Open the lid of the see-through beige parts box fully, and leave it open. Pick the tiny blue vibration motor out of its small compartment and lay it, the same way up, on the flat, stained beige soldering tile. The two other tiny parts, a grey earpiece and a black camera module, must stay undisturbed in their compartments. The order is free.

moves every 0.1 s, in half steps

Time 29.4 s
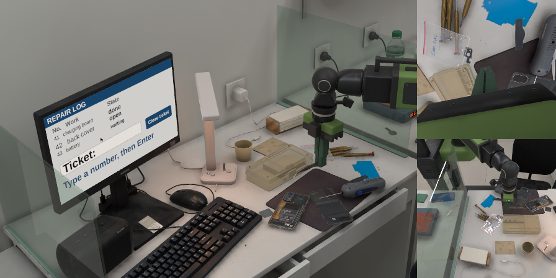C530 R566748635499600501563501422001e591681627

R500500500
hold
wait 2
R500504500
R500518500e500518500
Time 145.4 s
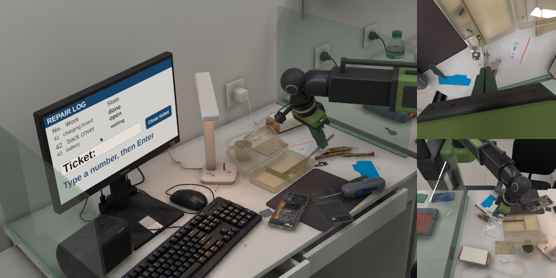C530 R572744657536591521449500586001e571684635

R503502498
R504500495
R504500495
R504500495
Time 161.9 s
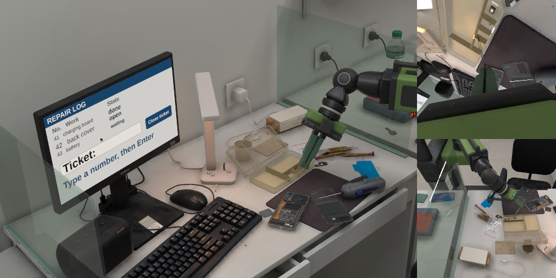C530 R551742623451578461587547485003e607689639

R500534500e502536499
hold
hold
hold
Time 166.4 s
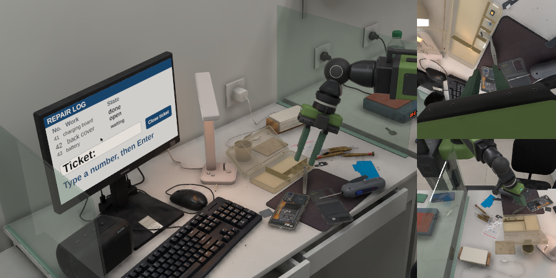C530 R552738622467592478594532491030e598677629

R498540497557506452500
R499524496557506452500
R499506496554506451500
R499498496540504463500
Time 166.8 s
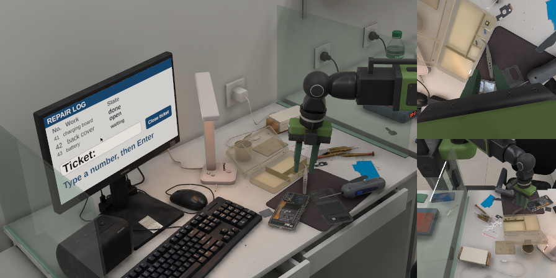C530 R552743621492599507599508494030e582677613

hold
hold
R500498500
hold
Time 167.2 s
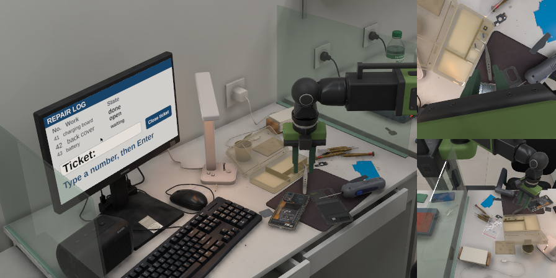C530 R552743621502599517600499494030e575677607

hold
hold
R500500500
R502500503502504506496
R505498511506510516500
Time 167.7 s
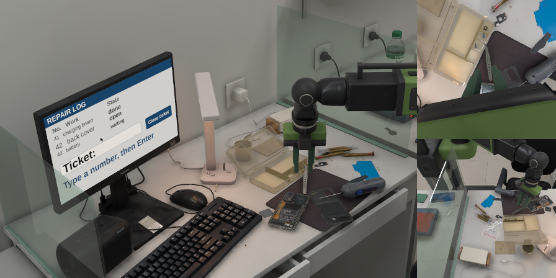C530 R552743621501598518600501493026e576677607

R507494517507514524500
R510492522508518530500
R508490519508516526500
R506492513505512518500
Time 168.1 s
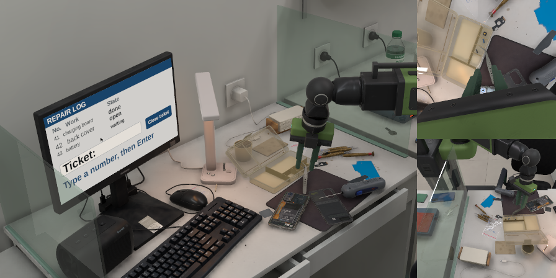C530 R553742624490597522598514485026e585677607

hold
hold
R500500500501500502500
R500500500
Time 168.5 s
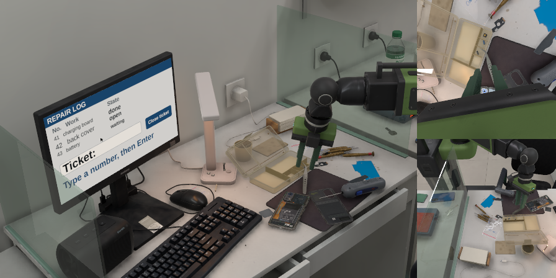C530 R553741624486596523597518483026e587677607

hold
R500504500
R500518500e498518501
R500536500e498536501
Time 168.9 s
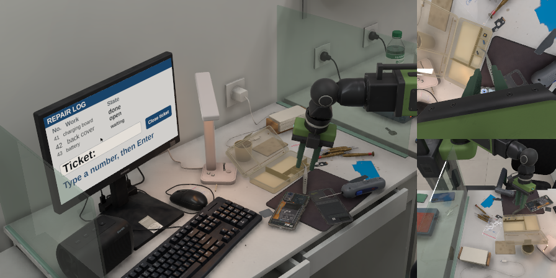C530 R553742624486596524597518483026e588677607

R500552500e497550502
R500560500e498558501
R500556500e498556501
R500540500e498540501
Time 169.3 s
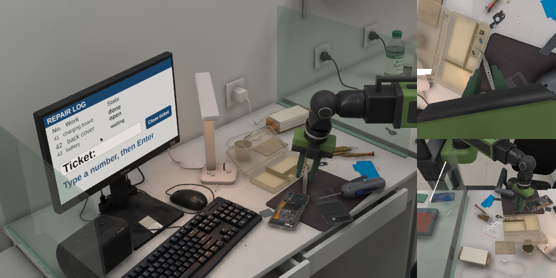C530 R553751625486596523597518483026e588686607

hold
hold
hold
hold
R500500500500500500496
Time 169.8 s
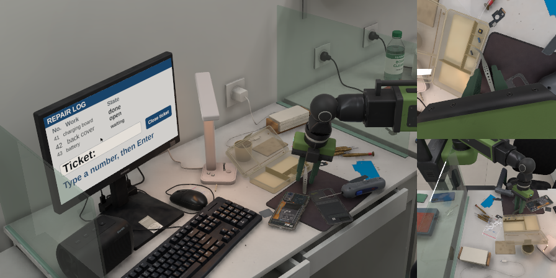C530 R553753625486596523597518483026e588688607

hold
R500500500500500500496
hold
R500500500500500500496
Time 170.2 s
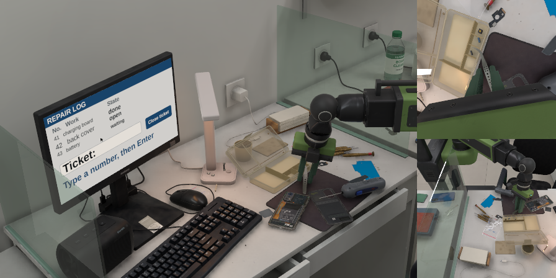C530 R553753625486596523597518483018e588688607

hold
R500500500500500500496
hold
R499500498500500500497
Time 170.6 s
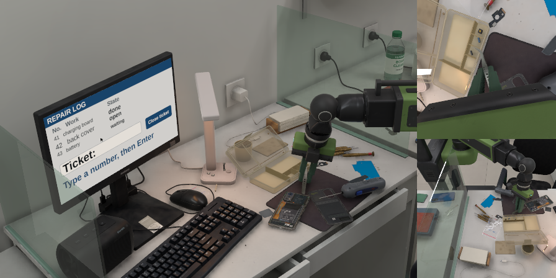C530 R553753625486596523597518483011e588688607

hold
hold
R500500500
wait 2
R500498500
R500488500e498488501
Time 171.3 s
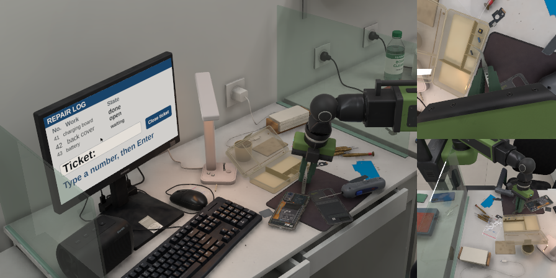C530 R553753624486596523597518483011e588688607

R500474500e498474501
R500462500e498462501
R500460500e498460501
R500470500e498470501
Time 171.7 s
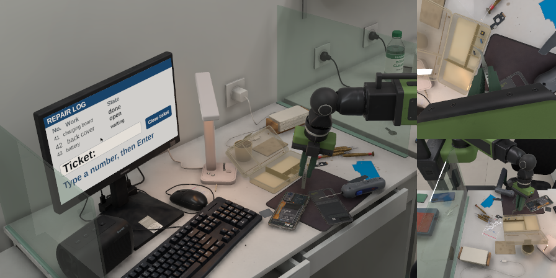C530 R553748625486596523597518483011e588684607

hold
hold
hold
hold
R494502502498486494500
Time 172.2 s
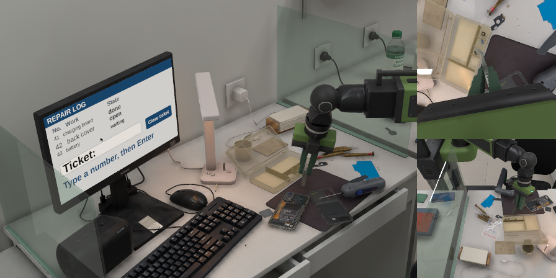C530 R553746625486596523597518483011e588682607

R491506504496472491500
R484506506494460487500
R482506510494456487500
R481506511493454486500
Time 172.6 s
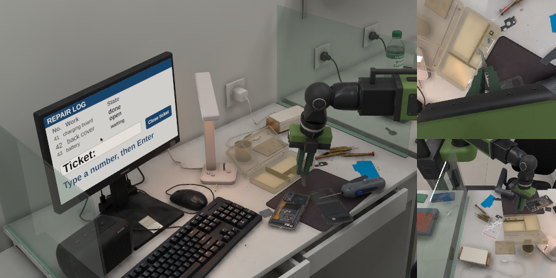C530 R551747626488598518599511503011e584682610

R479506512493454486500
R477506513493454486500
R477506513494454487500
R476504511494454487500
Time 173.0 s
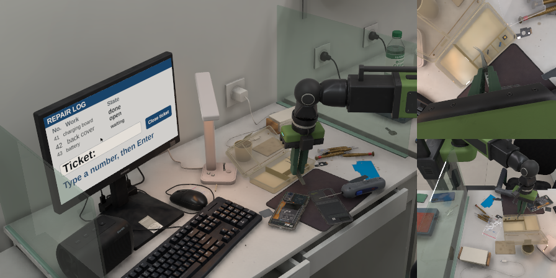C530 R548748627492599512596504527011e578682615

R477504513494454487500
R479502512493454486500
R481502511493454486500
R482502510493454486500
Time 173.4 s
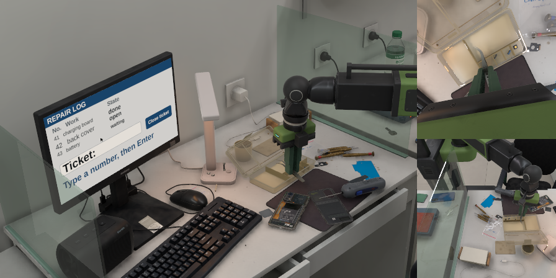C530 R545749629498600507587499550011e572682620

R484502508494456487500
R490502507496468491500
hold
hold
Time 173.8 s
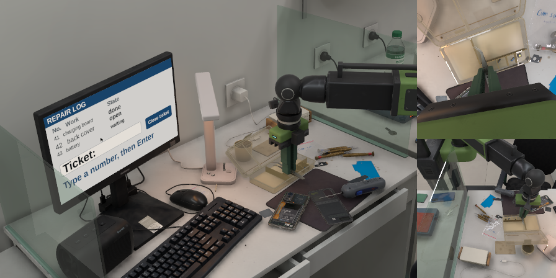C530 R543749630502600504577496564011e567682623

hold
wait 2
R500502500
R500510500e498510501
R500514500e498516501
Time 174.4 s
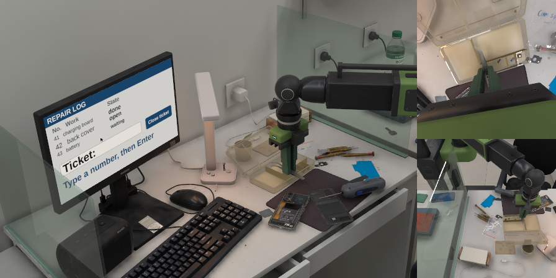C530 R543749630502600504577496564011e566682623

R500514500e498514501
hold
hold
hold
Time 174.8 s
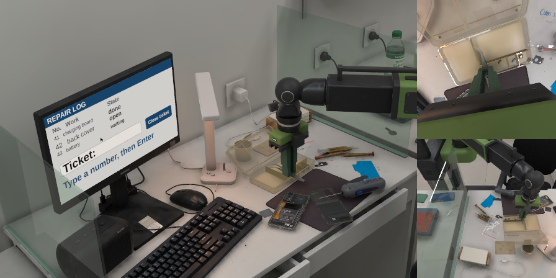C530 R543751630502600504577496564011e566684623

hold
R498500501500500500510
hold
hold
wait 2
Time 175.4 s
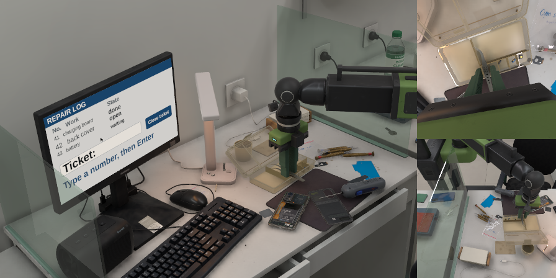C530 R543751631502600504577496564021e566684623

hold
R499500498490498509500
R499498498479498519500
R502496499473498525500
R502492499473498525500
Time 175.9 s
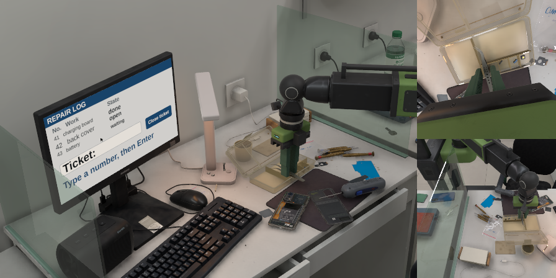C530 R543751630495600497576506565021e571684627

R502490499477498523500
R502488499479498519500
R503486498479498519500
R504484495479498519500
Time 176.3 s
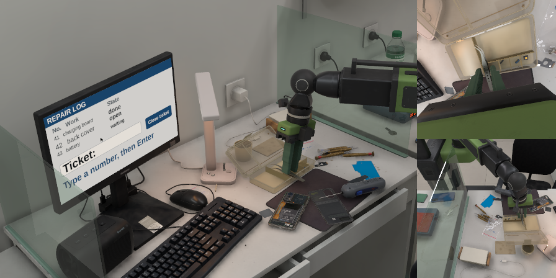C530 R543749630483597485574523564021e578684634

R506480494480498521500
R507478493480498521497
R509476492479498519500
R510474491481498518500
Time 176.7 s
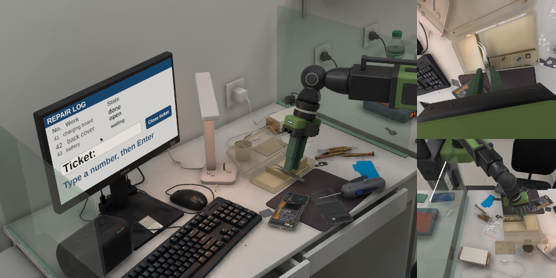C530 R544746629473593474570537561018e586684638

R511472488481498518500
R514470488479498519500
R514468486479498519500
R515466487479498519500
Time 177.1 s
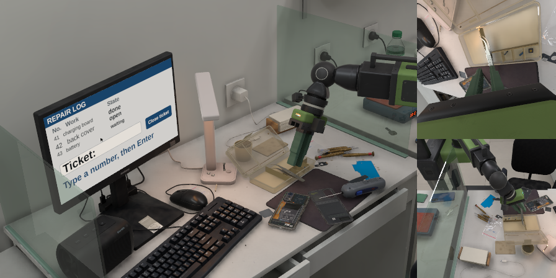C530 R546742627465586464565550557018e593684642

R516464484480500521500
R516460484480498521500
R519448482475498524500
R519434482470498527500
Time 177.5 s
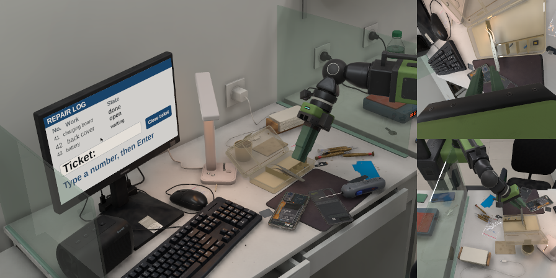C530 R549737625457579456559561553018e601684645

R518424483467498530500
R514424488468498531500
R509442492477498523500
R504464495
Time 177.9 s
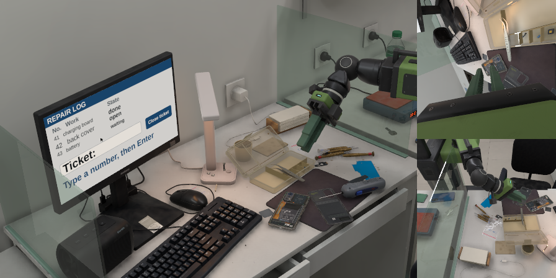C530 R551725623445561443546579541018e610684649

hold
hold
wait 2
R500500500
R500508500e498508501
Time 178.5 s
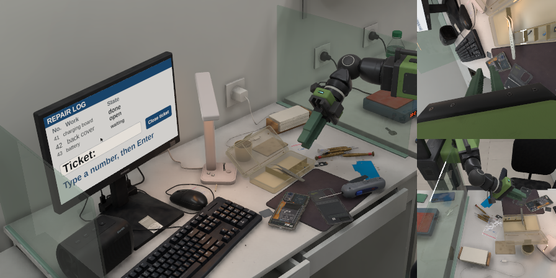C530 R551723622444558441544581539018e611684649

R500522500e498522501
R500540500e498538501
R500558500e497552499
R500572500e496558498
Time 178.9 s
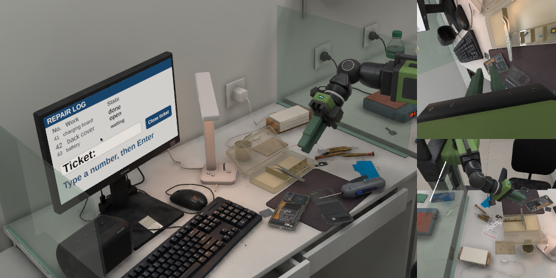C530 R552728623444559441544581539018e611689649

R500574500e496562498
R500572500e496562498
R500568500e497562499
R500568500e498562501
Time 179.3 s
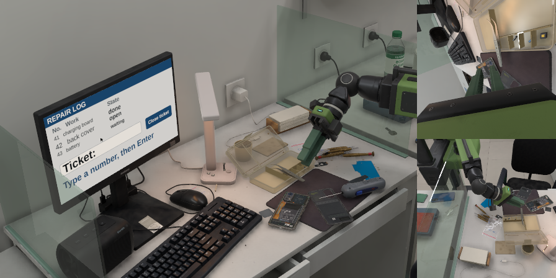C530 R552739623445560442545580540018e610698649

R500568500e498562501
R500564500e498562501
R500554500e502562503
R500538500e502546503
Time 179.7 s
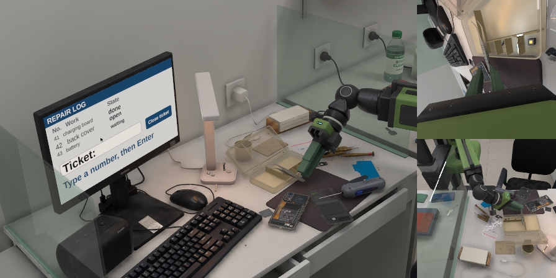C530 R552748623444559442545580539018e610708649

hold
hold
hold
hold
R497500495
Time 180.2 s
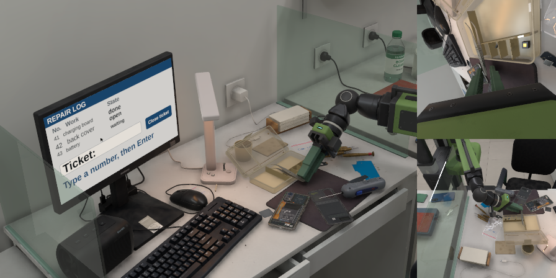C530 R552751623444558441544581539018e611712650

R492500491
R488500486499500498500
R488500486
R491500490
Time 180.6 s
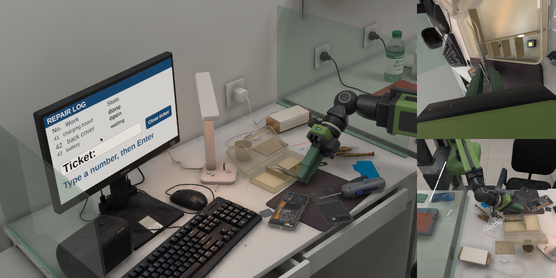C530 R550751621444558441544581538018e609712648

hold
hold
R499500498500500500495
hold
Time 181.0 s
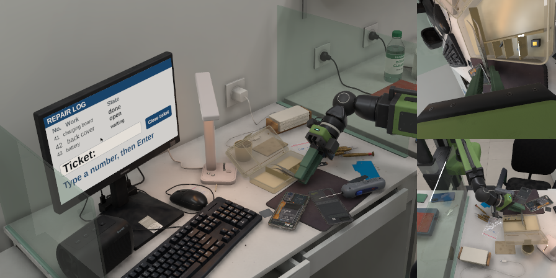C530 R549751620444559441545581538016e609712648

hold
hold
R500500500500500500497
hold
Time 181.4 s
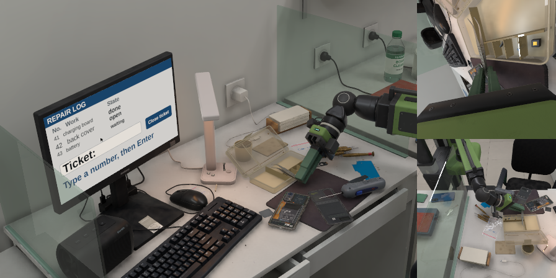C530 R549751620444559441545581538009e609712648

hold
hold
R500500500500500500497
hold
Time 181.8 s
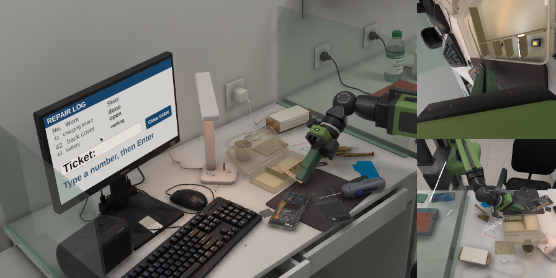C530 R549751620444558441545581538003e609712648

R500500500500500500504
hold
R500500500500500500497
hold
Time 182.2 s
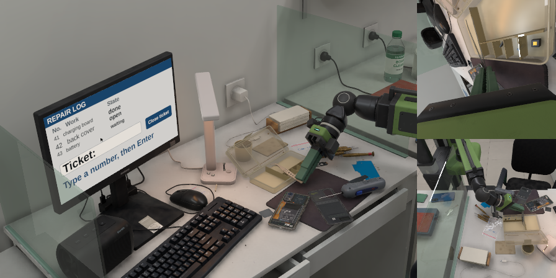C530 R549751620444558441544581538005e609712648

hold
hold
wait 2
R500496500500500500504
R500486500e500486500
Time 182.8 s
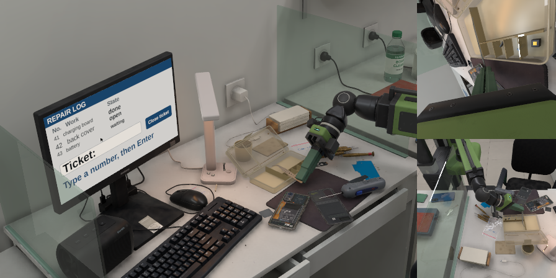C530 R550751620444558441544581538001e609712648

R500470500e500472500
R500452500e501456502
R500436500e502444503
R500426500e505440504
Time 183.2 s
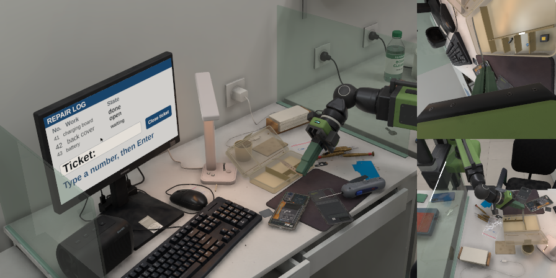C530 R550744620444558441544581538001e609706648

R500424500e504438502
R500426500e501438502
R499430498e501438502
R500432500e500438500
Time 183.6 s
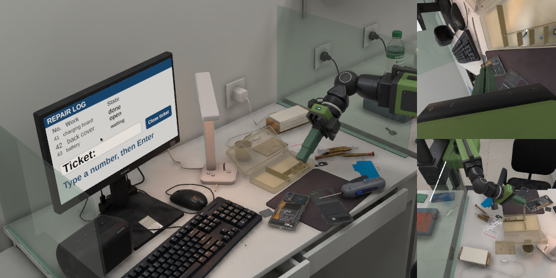C530 R550733620444557440543582537001e609696648

R500432500e500438500
R500434500e500438500
R500442500e498438497
R499456498e498450497
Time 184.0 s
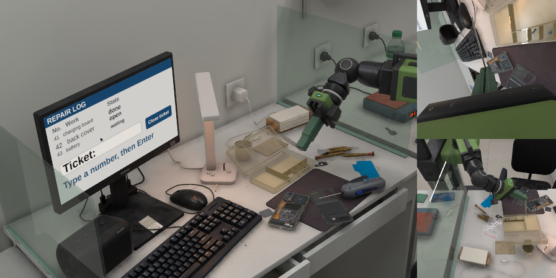C530 R550723620444558441544581538001e609686648

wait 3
R500500500
hold
hold
R498532501511506488500
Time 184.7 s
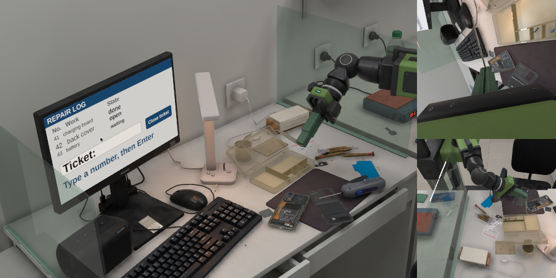C530 R550721620444559441545581538001e609682648

R496562501523512473500
R493586500531520460500
R493594500535530452500
R493592500535542448500
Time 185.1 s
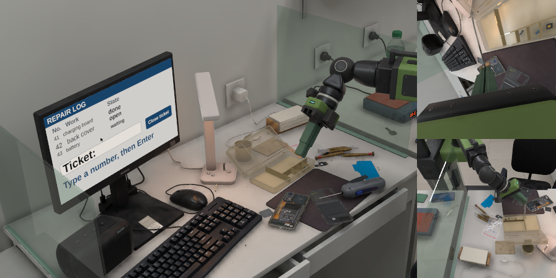C530 R549732620452574454561566543001e604682641

R494582502534552446500
R494570502529564447500
R496556501523572448500
R497544499517578450500
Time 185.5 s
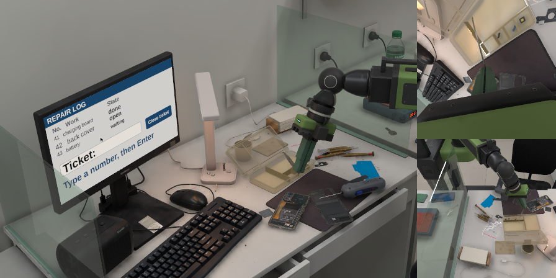C530 R548744620466592480588538528001e594682627

R500534500512582453500
R502524499505584458500
R503516498501586463500
R502510496498584468500
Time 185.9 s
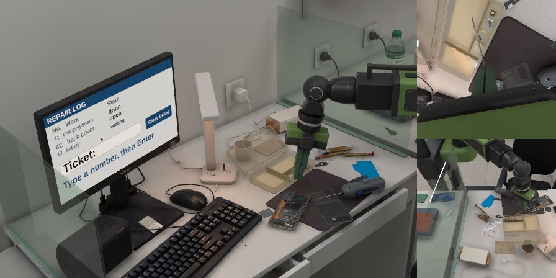C530 R548748620484599494598515487001e583682619

R502506496497582473500
R504504495495574482500
R504502495495566486500
R505500497496552491500
